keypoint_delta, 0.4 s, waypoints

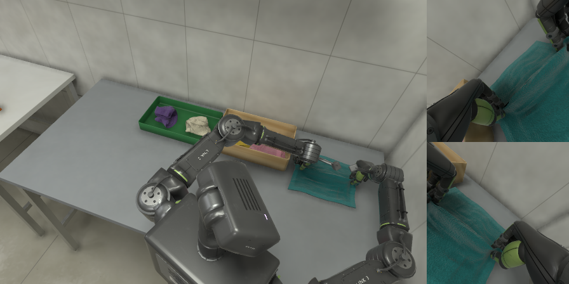R 587 933 652, -7 100 4, 22 -3 98, 0, tips 16 35 125, 22 51 126, 2 50 125, -12 47 122, -28 49 109. L 401 935 722, -7 100 5, -47 1 -88, 2, tips 14 -34 126, 21 -51 126, 4 -52 126, -12 -47 122, -28 -49 110. Base. Camera 972, 2 74 67, 100 -3 0

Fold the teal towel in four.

R500483499t504536483i497479490m503490495r500500500l500500500 L499484500502499505498499497t505461481i499521490m501511494r500500500l500500500 B500500500
